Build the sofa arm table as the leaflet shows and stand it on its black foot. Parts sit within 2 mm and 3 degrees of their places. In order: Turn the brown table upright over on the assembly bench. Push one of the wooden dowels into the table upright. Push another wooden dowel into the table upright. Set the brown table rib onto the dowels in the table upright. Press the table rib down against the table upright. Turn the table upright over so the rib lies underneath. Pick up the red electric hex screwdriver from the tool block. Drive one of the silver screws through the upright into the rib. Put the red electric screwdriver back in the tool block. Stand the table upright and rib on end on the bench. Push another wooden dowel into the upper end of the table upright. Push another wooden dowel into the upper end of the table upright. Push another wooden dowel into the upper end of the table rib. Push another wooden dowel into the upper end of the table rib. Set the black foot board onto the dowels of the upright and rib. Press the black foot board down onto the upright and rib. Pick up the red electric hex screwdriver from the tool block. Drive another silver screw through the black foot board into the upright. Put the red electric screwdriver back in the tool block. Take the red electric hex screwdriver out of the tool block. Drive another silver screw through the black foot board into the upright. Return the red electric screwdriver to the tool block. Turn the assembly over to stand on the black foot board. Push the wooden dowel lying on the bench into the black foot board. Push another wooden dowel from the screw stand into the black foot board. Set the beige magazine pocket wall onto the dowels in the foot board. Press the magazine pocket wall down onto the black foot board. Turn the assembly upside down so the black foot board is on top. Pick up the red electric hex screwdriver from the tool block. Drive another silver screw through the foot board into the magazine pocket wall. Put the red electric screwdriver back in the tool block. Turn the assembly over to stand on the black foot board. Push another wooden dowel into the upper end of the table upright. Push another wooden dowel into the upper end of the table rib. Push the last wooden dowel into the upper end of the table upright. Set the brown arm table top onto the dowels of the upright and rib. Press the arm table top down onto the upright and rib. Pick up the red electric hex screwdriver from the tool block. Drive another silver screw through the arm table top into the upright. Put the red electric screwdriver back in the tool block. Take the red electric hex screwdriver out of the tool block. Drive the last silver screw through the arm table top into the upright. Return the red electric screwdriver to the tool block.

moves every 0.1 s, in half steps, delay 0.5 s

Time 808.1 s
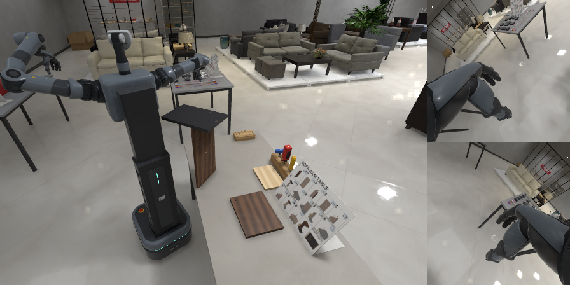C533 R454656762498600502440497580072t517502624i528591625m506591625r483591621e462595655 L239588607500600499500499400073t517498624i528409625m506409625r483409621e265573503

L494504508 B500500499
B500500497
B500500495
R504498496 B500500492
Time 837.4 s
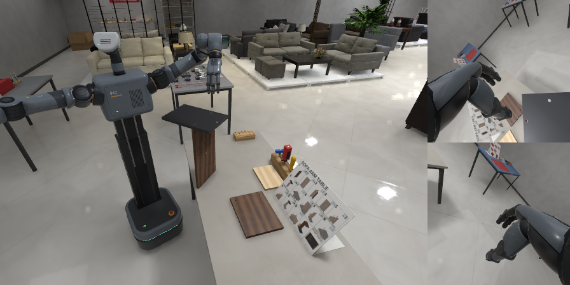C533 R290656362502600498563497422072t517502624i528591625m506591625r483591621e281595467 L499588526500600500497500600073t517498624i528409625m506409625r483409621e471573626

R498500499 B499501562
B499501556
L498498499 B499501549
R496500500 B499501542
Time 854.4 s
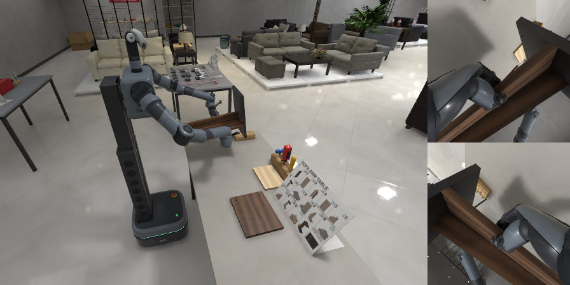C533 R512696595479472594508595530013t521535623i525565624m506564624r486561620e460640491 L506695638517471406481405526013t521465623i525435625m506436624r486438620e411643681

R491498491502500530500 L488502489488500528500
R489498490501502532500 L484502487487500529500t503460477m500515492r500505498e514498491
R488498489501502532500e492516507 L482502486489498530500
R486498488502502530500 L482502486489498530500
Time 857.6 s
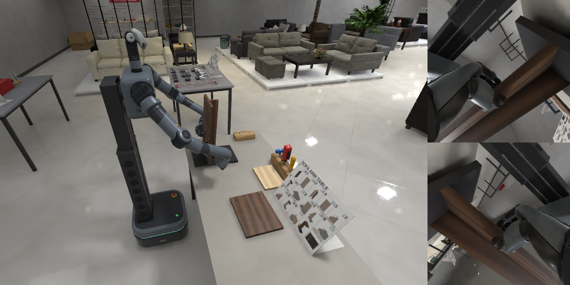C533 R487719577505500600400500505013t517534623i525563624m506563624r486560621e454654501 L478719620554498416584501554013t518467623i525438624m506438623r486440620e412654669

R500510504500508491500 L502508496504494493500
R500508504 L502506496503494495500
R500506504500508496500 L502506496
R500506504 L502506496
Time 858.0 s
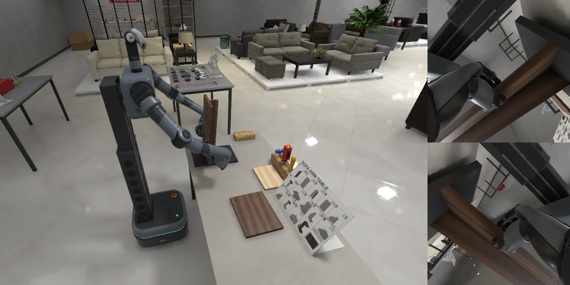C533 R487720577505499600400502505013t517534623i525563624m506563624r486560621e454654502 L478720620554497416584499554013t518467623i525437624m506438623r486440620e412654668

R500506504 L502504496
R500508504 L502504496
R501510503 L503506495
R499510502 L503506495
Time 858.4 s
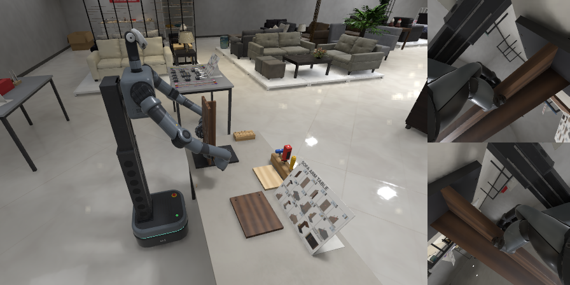C533 R487722577505498600400505505013t517534623i525563624m506563624r486560621e453655503 L478722620553496416584495554013t518467623i525437624m506438623r486440620e413655667

hold
hold
Lt500460479i498527487m500510496
Rt502543476i498475490m500483492 Lt500462481i498526488
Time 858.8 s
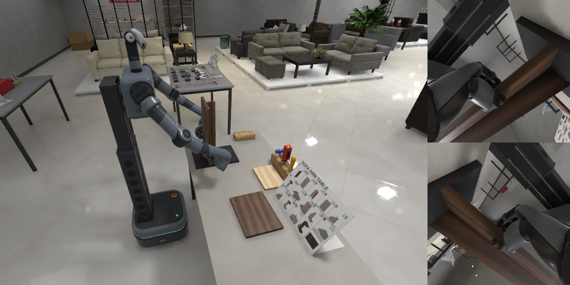C533 R487723577505497600400506505013t516533623i525563624m506563624r486560621e454655506 L477724620554496416584495554013t517467623i525438624m506438623r486440620e415655664

Rt500538481i498478492m500485493r500496499 L502506496504496500500t499479492i499514495m500505498r500502499
R501508503t498531486i499482494m500487494r500497499 Lt501500500i500500501m500501500r500501500
R502512501t499517495i500491498m500493498r500498500 Lt500501500i500499500m500499500r500499500
Rt501500500i500499500m500499500r500499500 Lt500501500i500498500m500497500r500498500
Rt501500500i500501500m500501500r500501500 L503506499t500500499i500498499m500497500r500497500
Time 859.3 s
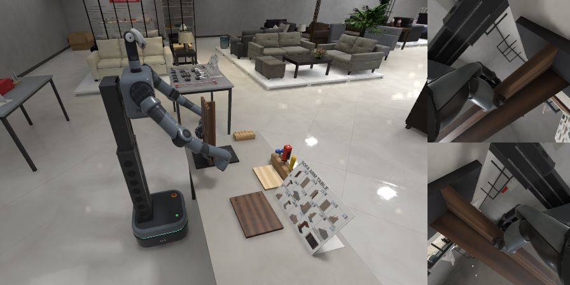C533 R486723577505497600400506505013t516533623i525563624m506563624r486560621e454655506 L477724620554496416584495554013t517467623i525438624m506438623r486440621e415655664

R502508501t502499500i500501500m500502500r500502500 Lt500501500i500497500m500496501r500496500
Ri500501500m500503500r500503500 Lt500505500i500495500m500496501r499493500
Rt501498500i500501500m500503500r500503500 Lm500497501
Rt500497499i500503499m500504500r500503499 Lt500503500i500498500
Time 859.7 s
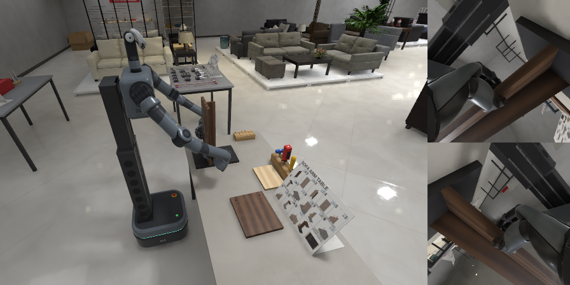C533 R486724577506497600400506506015t514532623i525564624m506563624r486561621e454655506 L478724619554497416584494554018t517471623i525436625m506437623r486440621e415655664

R498504499498500499500m500502500 Lm500499501
Rm500499500r500501500
Rt500497500i500501500m500499500r500503500
Rt501491501i501507501m500506500r499509500 Lt500506500i501494500m500494500r499494501
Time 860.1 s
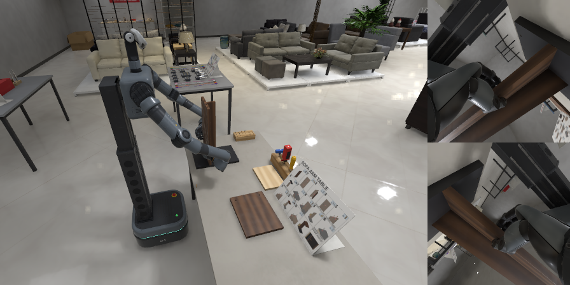C533 R487724578508497600401506508020t516530623i525567624m506567624r486564621e453656505 L478724619555497416583494555026t517474623i525431624m506432624r486433620e414655665

Rt501488501i501510501m500510500r499512500 Lt500509500i501491500m500491500r499491501
Ri501508501
Ri500503500
hold
hold
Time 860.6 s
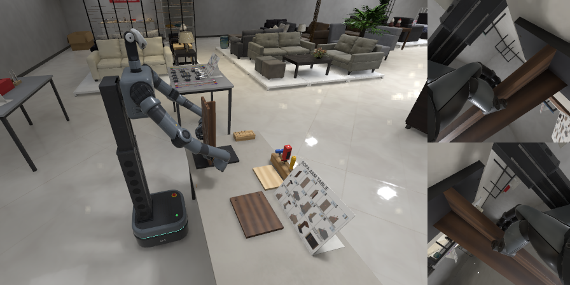C533 R487725578508498600401507508024t516527622i526569623m506567624r486566621e453656505 L478725619555497417583494555028t517475623i526431624m506431624r485431620e414655665

hold
hold
R502500492 L496500507
R505500478 L494500521
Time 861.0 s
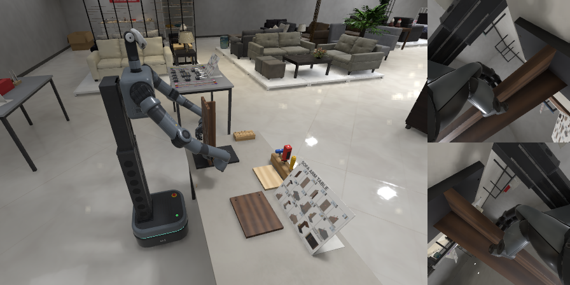C533 R487725578508498600401507508045t517516623i526578624m506577624r485578621e453656505 L478725619555497417583494555045t516484623i526422624m506422625r485423621e414655665

R508498466 L490500533
R509498460 L489498539
R511496456 L486498545
R513494448 L484496553
R509496455 L489496544
R505498478 L495498522
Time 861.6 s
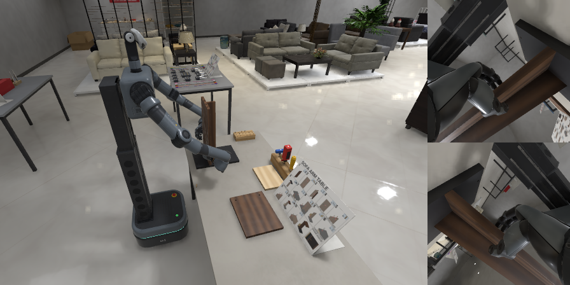C533 R487725574508498600401507508045t517516623i526578624m506577624r485578621e453655504 L477725622555497417583494555045t516484623i526422624m506422625r485423621e414655666

L498498504
hold
hold
hold
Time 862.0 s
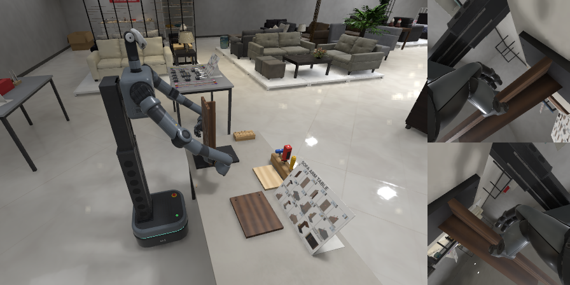C533 R490724564508498600401507508045t517516623i526578624m506577624r485578621e454654503 L474724633555498417583494555045t517484623i526422624m506422625r485423621e414654667

R507492461499502493500 L465494520503504495500
R514486420498502486500 L430488536508508488500
R509488408498504474500 L421488523514516480500e421472579
R505494415496506464500e477472423 L428490497521524472500e441464562
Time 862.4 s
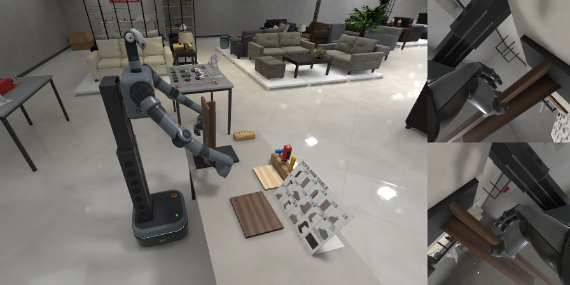C533 R491724563508498600401507508045t517516623i526578624m506577624r485578621e454654503 L473724634555497417583494555045t517484623i526422624m506422625r485423621e414654667

R503500423494508459500 L440492481524528470500
R503502432495508457500 L449496472524528472500
R501502437495508457500 L456498464522526471500
R499502436493508456500 L458498458523526469500
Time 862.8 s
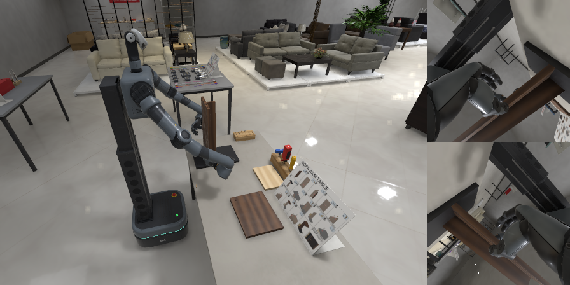C533 R493722552509498600401514509045t517516623i526578624m506577624r485578621e452651494 L464722639551498414585486551045t517484623i526422624m506422625r485423621e401651680

R498502438493506456500 L466498451524528470500
R498502438495506457500 L472500441526528471500
R501504437495508457500 L479502431524526470500
R501504437495508457500 L485504425524526470500
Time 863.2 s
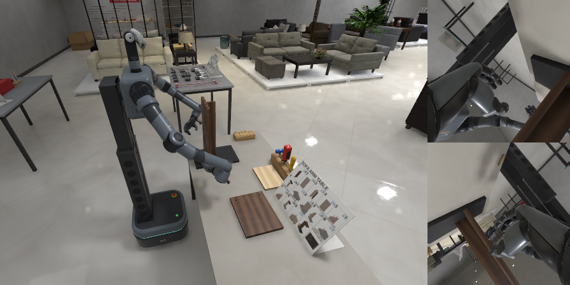C533 R493722536514498599412545514045t517516623i526578624m506577624r485578621e445645478 L451721633533505406587460528045t517484623i526422624m506422625r485422621e392643689

R499504436495508457500 L486504423524526470500
R499502441494508459500e470484476 L485502427522524471500
R499500466497506476500 L491500455514514482500
R499500488499502493500
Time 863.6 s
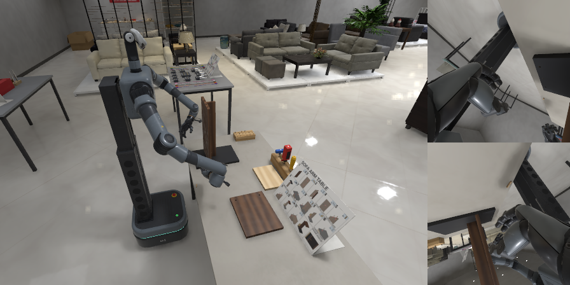C533 R493723524518496598429569515045t517516623i526578624m506577624r485578621e439641470 L444722624517516403580440504045t517484623i526422624m506422625r485422621e390639692

L500500500
L501500503
hold
hold
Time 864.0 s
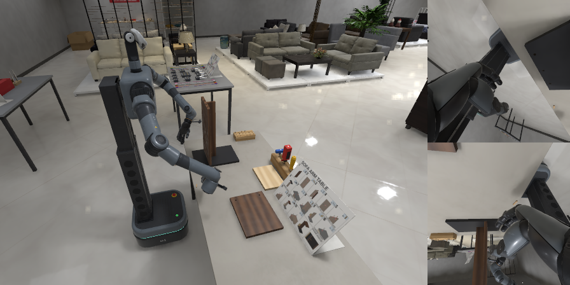C533 R494723510522493597456589516045t517516623i526578624m506577624r485578621e431638464 L440723607504531405562425478045t517484623i526422624m506422625r485422621e392639692

hold
hold
hold
B496500500
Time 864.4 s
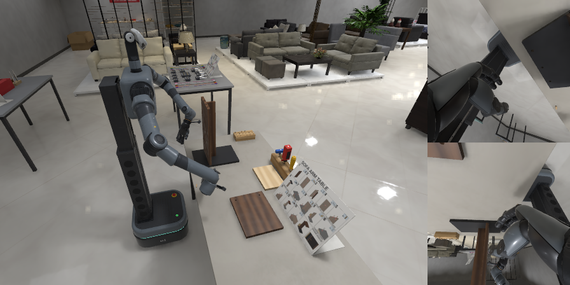C533 R494723509522493597460590516045t517516623i526578624m506577624r485578621e430638463 L440723605503533406560424475045t517484623i526422624m506422625r485422621e393639691

B484500500
B468500500
R490496497 B456500500
B450500500
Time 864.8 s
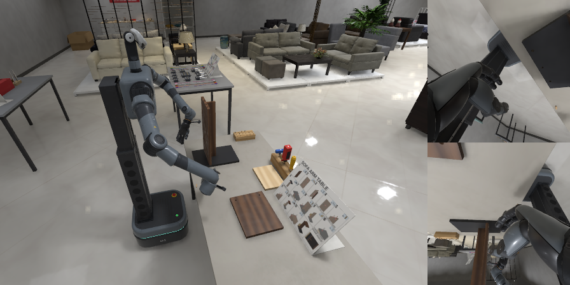C533 R494723509522492597459590516045t517516623i526578624m506577624r485578621e430638463 L439723605503533406560424475045t517484623i526422624m506422625r485422621e393639691

B452500501
B461500501
B475500501
B491500499
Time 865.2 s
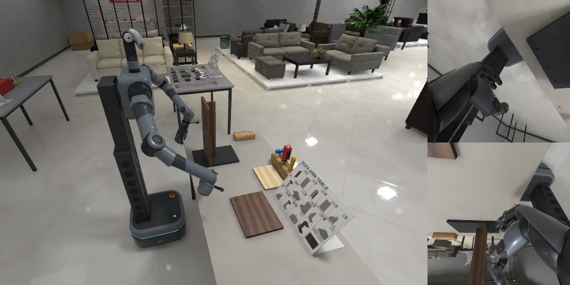C533 R486724507522493597459590516045t517516623i526578624m506577624r485578621e418638460 L432724603503533406560424476045t517484623i526422624m506422625r485423621e381639688

R508504502 B500500490
B501500476
B500500460
R494498495 L495498496 B500500448
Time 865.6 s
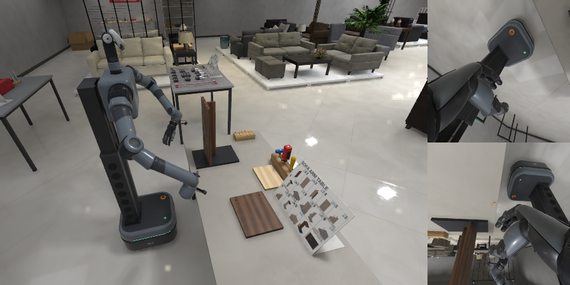C533 R466723502522492597460590516045t517516623i526578624m506577624r485578621e404638457 L412723598503533406559423475045t517484623i526422624m506422625r485422621e366639684

B500500438
R497500497 B500500432
L503500499500502500500 B500500428
L502500501 B500500428
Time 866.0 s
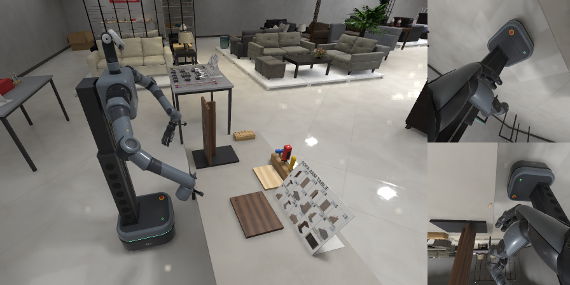C533 R464724499525493597460590517045t517516623i526578624m506577624r485578621e399638454 L413724596500533405559424474045t517484623i526422624m506422625r485422621e368639683

R500500500 B500500430
B500500437
B500500446
B500500457
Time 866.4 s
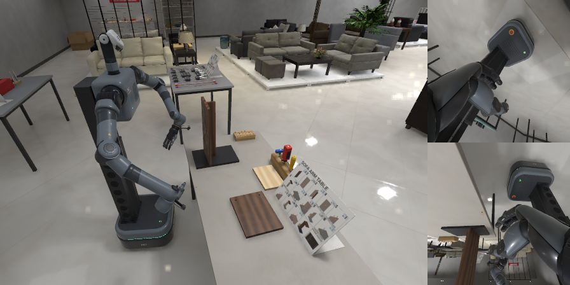C533 R449723477542492590464590524045t517516623i526578624m506577624r485578621e378637446 L416723583484533407553424464045t517484623i526422624m506422625r485422621e389639677

B500500470
R504500504 B500500485
L500500502500498500500
R502498502
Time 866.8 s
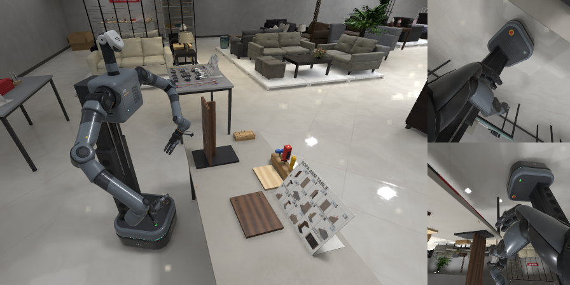C533 R426724455562492578470590532045t517516623i526578624m506577624r485578621e348638442 L419723566462533414543424452045t517484623i526422624m506422625r485422621e416639662

L500500502
hold
hold
hold
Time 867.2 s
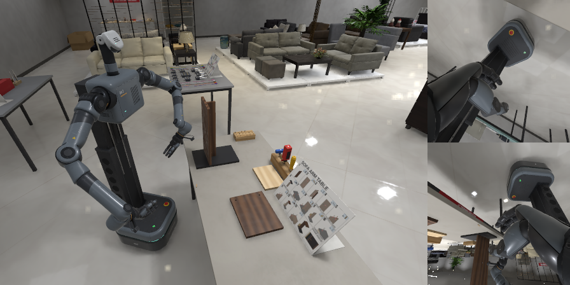C533 R418724450568492573473590534045t517516623i526578624m506577624r485578621e340638442 L419723560455533417539424449045t517484623i526422624m506422625r485422621e421639658

Lt500501501i500498501m500501500
Lt500508502i501491502m500511495r500506498
Lt500518501i502482501m500528477r502523486
Lt500524499i502477499m500529463r502534466
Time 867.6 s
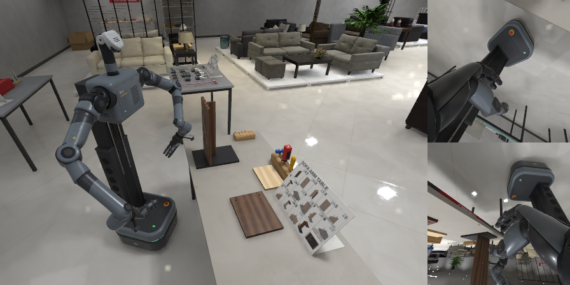C533 R418723450567493573473590534045t517516623i526578624m506577624r485578621e341638442 L419723560456533416540424449045t517484623i526422624m506422625r485422621e421639658

Lt501521497i502482497m500521460r502530453
Li501490498m500507476r500514461
Lm500503490r500504478
Lm500501494r500500492
hold
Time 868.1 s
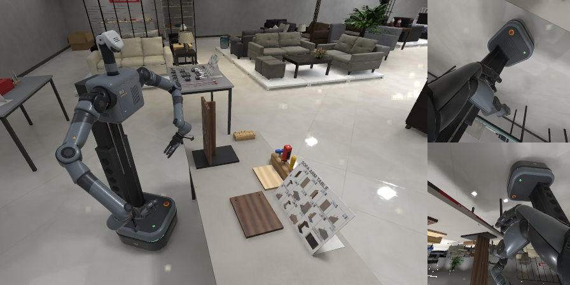C533 R418723450567493573473590534045t517516623i526578624m506577624r485578621e341638442 L419723560456533416540424449057t516500625i528405626m506448603r486445607e421639658

L510504494502506492500t499495501i499506501
L523512485503514480500t500489501i499511501
L531518479503518472500i499511501
L535520476505520470500t500489500i499512497
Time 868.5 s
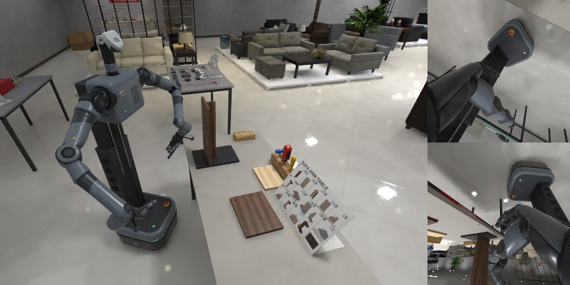C533 R418723450567493573473590534045t517516623i526578624m506577624r485578621e341638442 L419723560456533416540424449071t517512622i529395624m506456578r487460568e421639658

L535520474505520470500t500489495i499512491
L533518477505520470500t500486487i499513486
L531518479505520470500t500487485i499511487
L533518479505520470500t500490488i499510492
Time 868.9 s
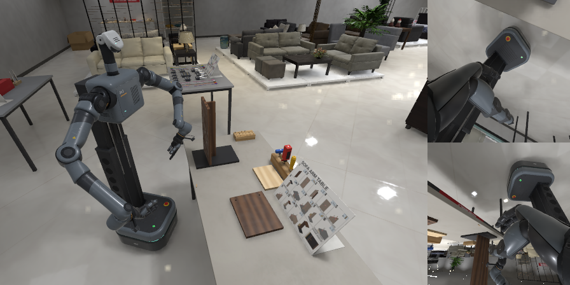C533 R418723450567493573473590534045t517516623i526578624m506577624r485578621e341638442 L423726558453540421525420445056t517503623i528405625m506456575r487460567e423640655

L533518477505520470500t500490495i499510497
L531520477505520470500t500490498i499510499
L531520477505520470500t500489500i500505500
L533518477505520470500t500492500i500505500
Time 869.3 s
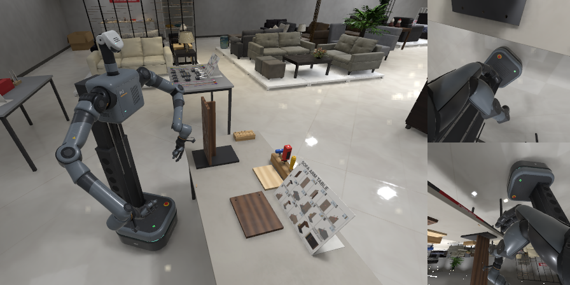C533 R418723450567493573473590534045t517516623i526578624m506577624r485578621e341638442 L430730553452552429501420440035t517489616i527420614m506456575r487460567e427642649

L531518477505520470500t500501500i500503499r500500499
L531520477505520470500t501494497i499512495m500500497r500500497e511506466
L531520477503520470500t500502500i500502500m500500499r500500499
L531520477503520470500t500498500m500500501r500500501
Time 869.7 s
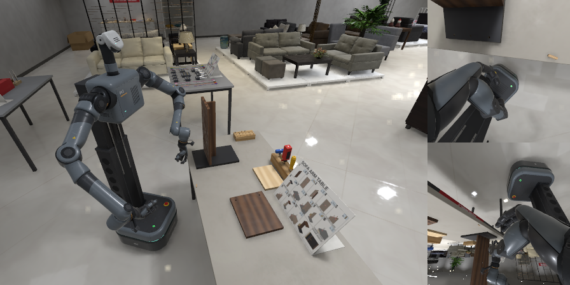C533 R418723450567493573473590534045t517516623i526578624m506577624r485578621e341638442 L437735549455565439474425440017t517477607i526432609m506456575r487460567e430644642

L531520479505520470500t500498500i500501501m500500501r500500501
L531520479505518470500t501488495i499511494m500500498r500500498
L529520479503518470500t500498500i500501500m500500499r500499500
L529520477503520472500t499503501i500495502m500500501r500500501
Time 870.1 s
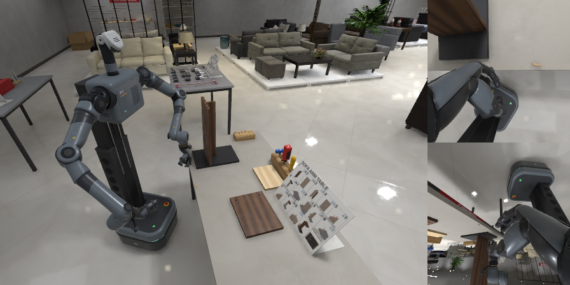C533 R418723450567493573473590534045t517516623i526578624m506577624r485578621e341638442 L445739544462577448448436443007t518471607i525440606m506456574r487460565e432646634

L529520479503520472500t499506503i501491504e501508466
L531520479503520470500
L531520479505520468500
L529520477505520470500
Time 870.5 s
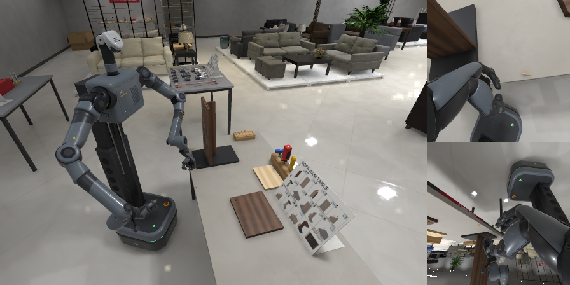C533 R418723450567493573473590534045t517516623i526578624m506577624r485578621e341638442 L453745539475587457425454452000t518465605i525445605m506456573r487460565e432649626

L523526481503518474500
L519536487501514480500
L512532493499508488500
hold
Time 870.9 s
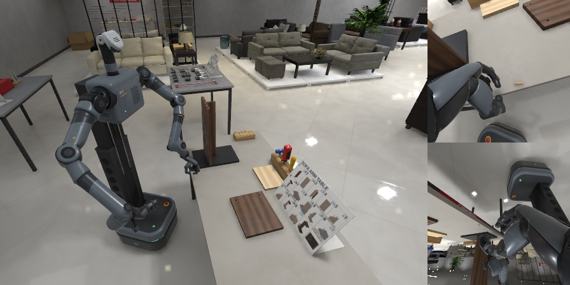C533 R418723450567493573473590534045t517516623i526578624m506577624r485578621e341638442 L459749534486592462412471463007t517470607i525437609m506456575r487460567e432651620

hold
L500502500
L504508492
L507512484
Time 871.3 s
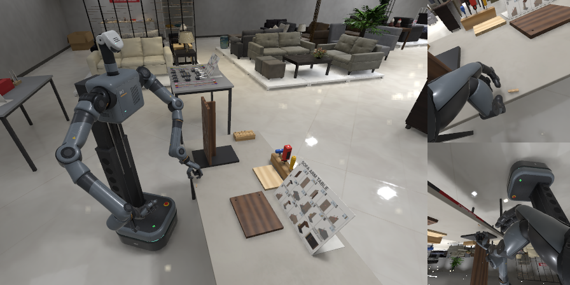C533 R418724450567493573473590534045t517516623i526578624m506577624r485578621e341638442 L465755531498594466404488474008t517470607i525436609m506456575r487460567e429655612

L509512482
L509512482
L509514482
L507512482
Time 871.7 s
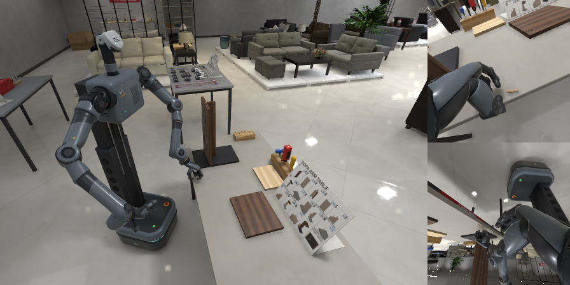C533 R418723450567493573473590534045t517516623i526578624m506577624r485578621e341638442 L465757530499594465404489474008t517470607i525436609m506456575r487460567e427656611

L504506490
L502502498
hold
hold
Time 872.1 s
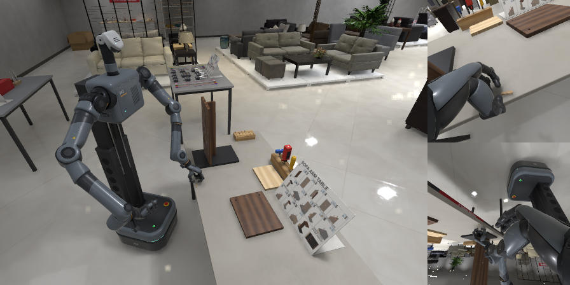C533 R418724450567493573473590534045t517516623i526578624m506577624r485578621e341638442 L468760526499594465404489474008t517470607i525436609m506456575r487460567e424658604

L498504500e502496494
L496508500500502500500
L498508500
L498508500
L500508500
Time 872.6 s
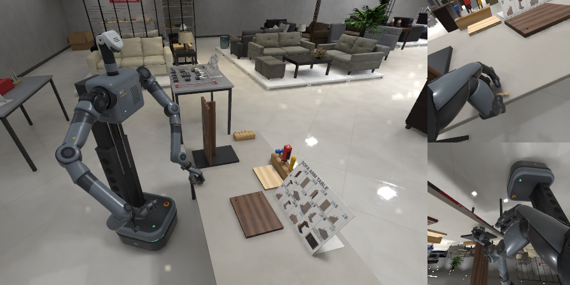C533 R418723450567493573473590534045t517516623i526578624m506577624r485578621e341638442 L468761524499594466404489474008t517470607i525436609m506456575r487460567e423658602

L500506500
L500504500
hold
hold
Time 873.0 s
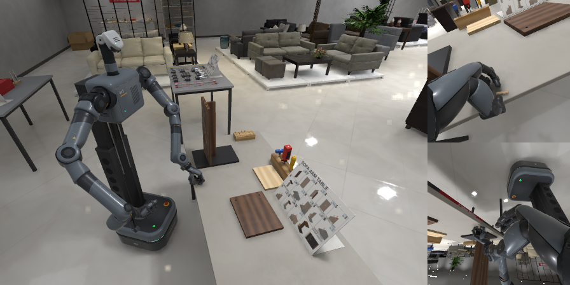C533 R418724450567492573473590534045t517516623i526578624m506577624r485578621e341638442 L468763524498594466404489475008t517470607i525436609m506456575r487460567e423658600

L500502502
L500504502
hold
hold
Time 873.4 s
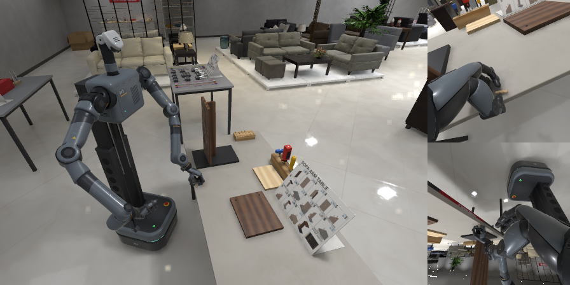C533 R418723450567492573473590534045t517516623i526578624m506577624r485578621e341638442 L468764524498594466404489475008t517470607i525436609m506456575r487460567e422659599

Li500500501
L498502500t500497500i500502501
Lt500495500i499504501
hold
L498502500i499505500
Lt500498500i499505500
Lt500498500
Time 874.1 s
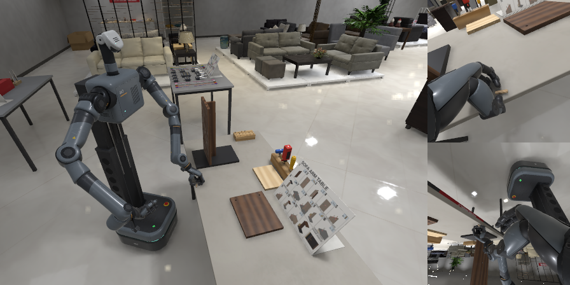C533 R418723450567492573473590534045t517516623i526578624m506577624r485578621e341638442 L468764524499594466404489475007t517470607i525437608m506456575r487460567e422659599

Lt500498500i500505500
Lt500497500i500505500
Lt500497500i500500501
Lt500499499i500501499m500500499r500500499
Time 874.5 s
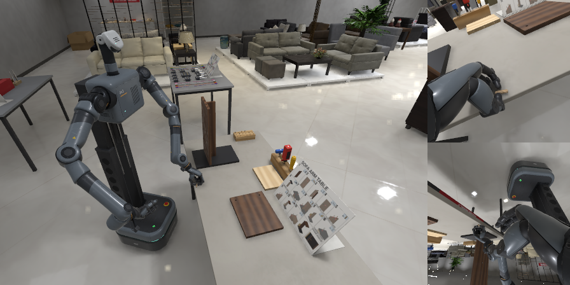C533 R418723450567492573473590534045t517516623i526578624m506577624r485578621e341638442 L468764524499594466404489475000t517466607i525442609m506456575r487460567e422659599

Lt501498498i500502497m500500497r500500497
hold
Lt501497499i500503498m500500497r500500497
Lt500498500i500502500m500500497r500500497
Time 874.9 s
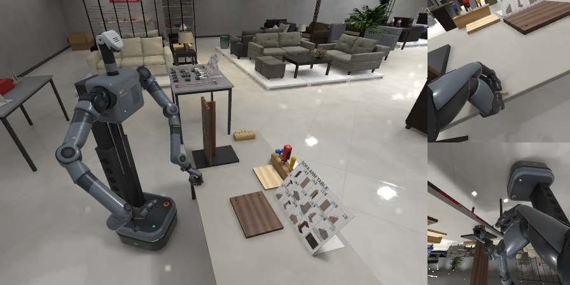C533 R418723450567492573473590534045t517516623i526578624m506577624r485578621e341638442 L467764524499594465404489475000t517464608i525446609m506456575r487460567e422659599

Lm500500497
Lm500500497r500499498
hold
Lt500497499i500502499
